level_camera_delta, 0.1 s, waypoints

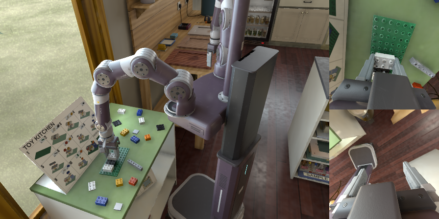R 279 640 1337, 0 100 0, 67 0 74, 94. L -321 905 821, 1 100 -1, 98 -1 -21, 46. Base. Camera 945, -3 60 80, 100 5 0

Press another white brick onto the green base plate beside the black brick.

R500500500500500500500 L499504500500501501490 B500500500
